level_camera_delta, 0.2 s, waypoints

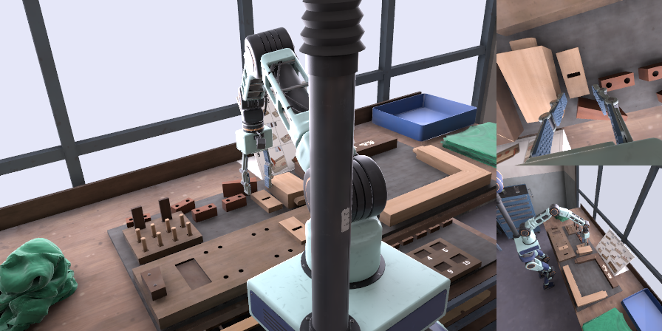R -18 669 1262, 1 100 -2, -87 0 -49, 62. Base. Camera 731, -3 43 90, 100 7 0

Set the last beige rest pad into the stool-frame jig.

R500504500501500500499 B500500500
